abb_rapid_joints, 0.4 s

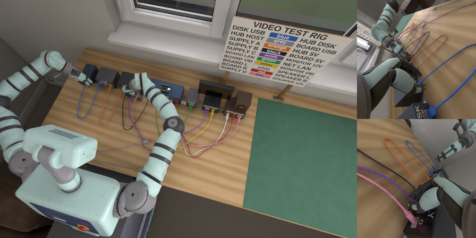R joints 106 37 -78 69 -82 65 113, 628 32 792, 8 0 -100, -7 100 0, 7, tips 13 27 105, 21 45 106, 5 48 105. L joints 99 79 -75 83 -72 83 85, 603 263 850, 6 0 -100, 0 100 0, 20, tips 13 -23 104, 20 -56 105, 5 -56 105. Torso joints 90. Base. Camera 171 -383 1792, 36 11 -93, 27 -96 -1
T_ROB_R: MoveAbsJ [106.0,37.0,-78.2,68.7,-81.8,65.1,112.9], vmax, fine, tool0;
T_ROB_R: g_MoveTo 7.0;
T_ROB_R: Set_thumb [13.1,26.7,104.7];
T_ROB_R: Set_index [20.6,44.9,106.1];
T_ROB_R: Set_middle [5.5,47.6,105.4];
T_ROB_L: MoveAbsJ [99.2,78.7,-74.7,83.0,-71.8,82.6,85.5], vmax, fine, tool0;
T_ROB_L: g_MoveTo 19.9;
T_ROB_L: Set_thumb [13.0,-23.2,104.4];
T_ROB_L: Set_index [19.8,-55.6,105.1];
T_ROB_L: Set_middle [5.4,-55.9,104.7];
Set_torso [90.1];
Set_base [0.0,0.0,0.0];

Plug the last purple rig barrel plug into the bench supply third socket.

T_ROB_R: MoveAbsJ [106.0,36.9,-78.2,68.6,-81.8,65.1,112.8], vmax, fine, tool0;
T_ROB_R: g_MoveTo 0.0;
T_ROB_R: Set_thumb [15.2,49.7,96.7];
T_ROB_R: Set_index [17.6,35.9,101.1];
T_ROB_R: Set_middle [4.5,36.6,100.4];
T_ROB_L: g_MoveTo 20.4;
T_ROB_L: Set_thumb [13.2,-23.6,104.5];
T_ROB_L: Set_index [19.9,-55.5,105.1];
